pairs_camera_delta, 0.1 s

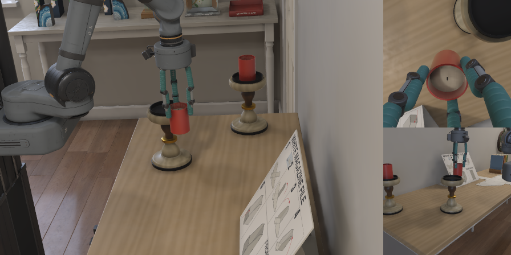R -38 -53 1728, 8 90 43, -18 -41 90, 57. Base. Camera 931, -7 -90 -43

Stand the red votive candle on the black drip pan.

position x=-13 y=-46 z=+21 rotation rx=-0.1 ry=-0.1 rz=+0.1 grip=-10 | base forward=+0 left=+0 turn_left=+0.0
